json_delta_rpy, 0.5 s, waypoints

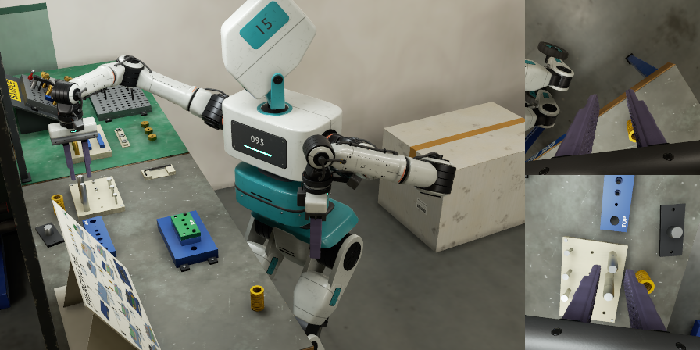R 460 -421 995, 0 0 -100, 88 -48 0, 34. L 350 350 1018, 1 0 -100, 84 55 1, 39. Base. Camera 1433 1108 1994, -66 -56 -51, -64 77 -2

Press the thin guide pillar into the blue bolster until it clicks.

{"right": {"position": {"x": 0.3, "y": 1.4, "z": -55.5}, "rotation": {"roll": 0.0, "pitch": 0.0, "yaw": 0.4}}, "left": {"position": {"x": 0.0, "y": -0.1, "z": -0.1}}, "base": {"forward": -0.1, "left": 0.0, "turn_left": 0.0}}
